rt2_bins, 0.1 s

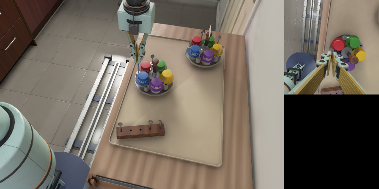R 490 -412 989, 0 0 -100, 2 -100 0, 4. Camera -180 -590 1684, 57 13 -81, 23 -97 0

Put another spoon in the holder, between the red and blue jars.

0 128 128 121 128 128 128 255
